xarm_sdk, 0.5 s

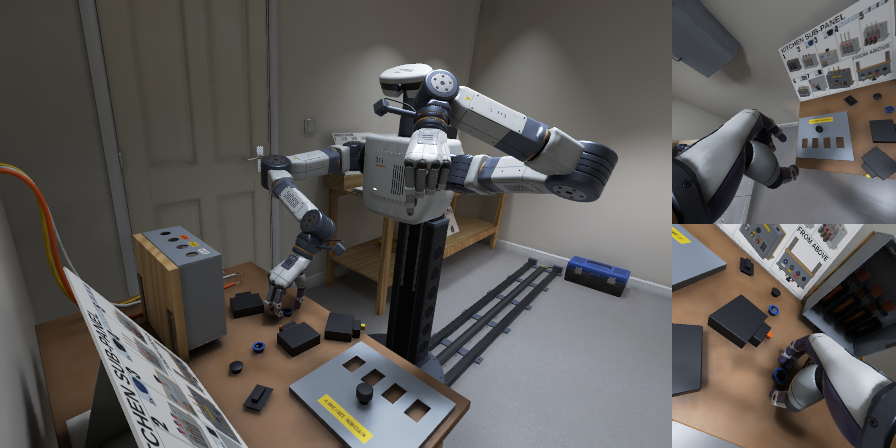R 587 62 18, 0 -1 -100, 100 0 0, 42, tips 15 18 125, 23 76 126, 6 76 126, -10 40 66, -22 39 59. L 500 330 339, 0 0 -100, -87 -50 0, 26, tips 15 -19 125, 15 -75 125, 6 -43 74, -10 -40 66, -22 -39 59. Base. Camera 1026 666 497, -67 -68 -32, -72 69 4
right.set_servo_cartesian([586.6, 61.5, 18.1, 180.0, 0.3, 90.1])
right.set_gripper_position(376)
right.move_thumb(14.8, 18.3, 124.7)
right.move_index(23.3, 75.8, 125.7)
right.move_middle(6.3, 75.8, 125.6)
right.move_ring(-10.1, 40.1, 66.2)
right.move_little(-21.6, 39.2, 59.5)
left.set_servo_cartesian([499.6, 329.8, 339.1, -179.9, 0.1, -59.9])
left.set_gripper_position(226)
left.move_thumb(14.8, -18.6, 124.6)
left.move_index(15.2, -74.8, 125.2)
left.move_middle(6.1, -43.5, 74.1)
left.move_ring(-10.3, -39.6, 65.8)
left.move_little(-21.9, -39.3, 59.1)
base.move(0.0, 0.0, 0.0)

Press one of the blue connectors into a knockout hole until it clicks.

right.set_servo_cartesian([586.5, 61.7, 14.8, 179.9, 0.3, 90.0])
right.set_gripper_position(311)
right.move_thumb(15.6, 23.3, 124.7)
right.move_index(23.9, 69.7, 125.7)
right.move_middle(6.2, 69.8, 125.6)
right.move_ring(-10.2, 40.2, 65.9)
right.move_little(-20.8, 39.2, 59.1)
left.set_gripper_position(228)
left.move_thumb(15.0, -18.4, 124.6)
left.move_index(15.2, -74.6, 125.2)
left.move_middle(5.8, -43.8, 73.7)
left.move_ring(-10.3, -39.7, 65.9)
left.move_little(-21.6, -39.2, 59.1)
base.move(-0.2, 0.0, 0.0)
